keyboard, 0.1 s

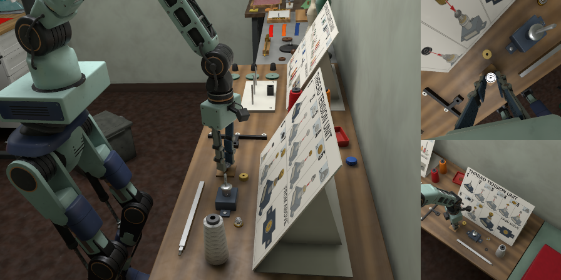R -12 615 909, 0 100 0, -59 0 -80, 27. Base. Camera 654, -4 52 86, 100 8 0

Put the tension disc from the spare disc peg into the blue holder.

> r5 x10
